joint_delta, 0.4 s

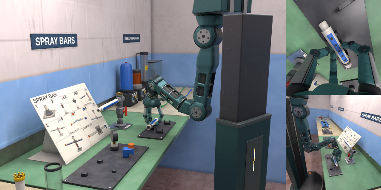R joints -19 -1 124 -27 -89 -141, 411 62 41, 6 4 -100, -89 46 -4, 18, tips 0 -8 154, 30 17 152, -9 5 153. Torso joints 744. Base. Camera -782 1040 504, 77 -60 -20, -62 -79 -1

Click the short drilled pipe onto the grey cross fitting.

R500498501500499500515t500538469i454474467m542476453 B500500500
